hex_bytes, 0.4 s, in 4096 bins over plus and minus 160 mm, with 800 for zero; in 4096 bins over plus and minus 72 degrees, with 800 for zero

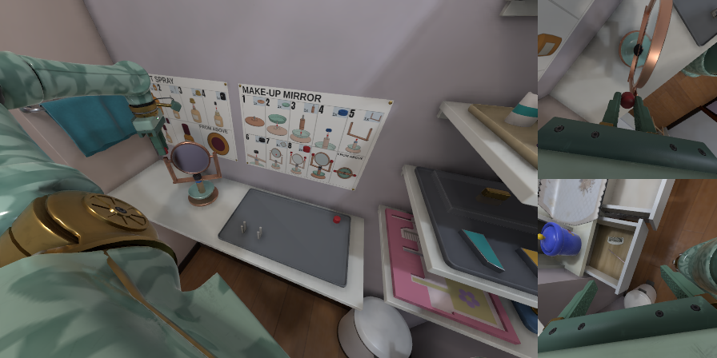R 348 502 -103, 37 84 -39, -93 33 -18, 110. L -361 322 529, 0 100 0, 19 0 -98, 23. Base. Head 42 41. Camera 1456, 0 65 76, 100 0 0

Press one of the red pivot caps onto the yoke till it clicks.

8008008008008008000007FE86280D800800800DDF800800800800800
